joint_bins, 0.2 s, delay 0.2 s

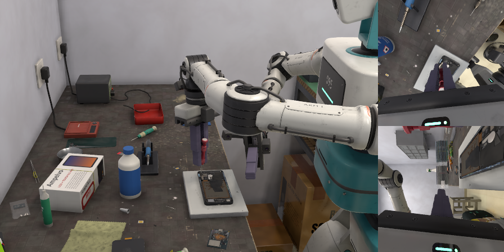R joints 51 64 -96 126 18 21 -51, 310 -3 86, 15 99 -6, -16 -3 -99, 0. L joints 92 -9 -90 65 94 -94 -150, 440 -94 73, -5 6 -100, -70 -72 -1, 11. Torso joints 274. Base. Camera 432 973 646, 3 -91 -41, -100 -4 1

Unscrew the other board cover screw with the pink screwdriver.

129 129 128 129 128 127 129 0 129 135 128 137 131 134 219 0 126 128 128 128
